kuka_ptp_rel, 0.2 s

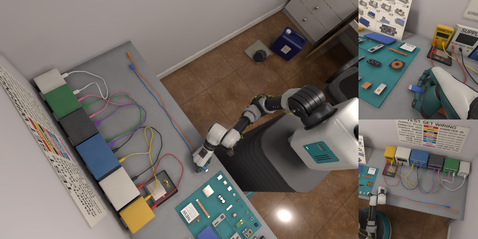R joints -16 14 126 31 -67 14, 360 -184 1, -2 42 -91, 100 4 0, 3, tips 18 33 106, 20 60 108, 6 44 66, -10 40 58, -21 40 53. Torso joints 334. Base. Camera 691 -297 1118, -32 -13 -94, -79 59 18

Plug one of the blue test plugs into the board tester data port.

PTP_REL {A1 1.88, A2 1.95, A3 3.66, A4 -3.07, A5 -3.29, A6 8.48}
GRIP(0.0)
SET_thumb({thumb_x 0.2, thumb_y -3.5, thumb_z 1.7})
SET_index({index_x -0.6, index_y 3.1, index_z 1.9})
SET_middle({middle_x 0.0, middle_y 1.0, middle_z -1.4})
SET_ring({ring_x 0.1, ring_y 0.2, ring_z -1.1})
SET_little({little_x -0.2, little_y 0.4, little_z -1.0})
